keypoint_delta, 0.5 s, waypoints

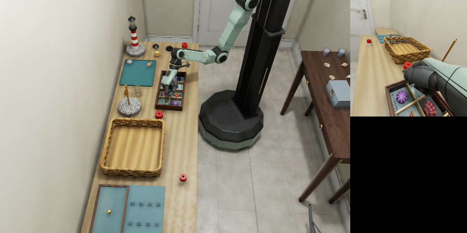R -13 1428 1307, 26 91 -33, -78 -1 -63, 0, tips 46 97 113, 37 132 146, 7 48 89, -13 44 84. Base. Camera 1522, 0 79 62, 100 0 0

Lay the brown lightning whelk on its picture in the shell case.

R509496504491505512491506512t496497501i501500499m500500488r500501487 B500500500
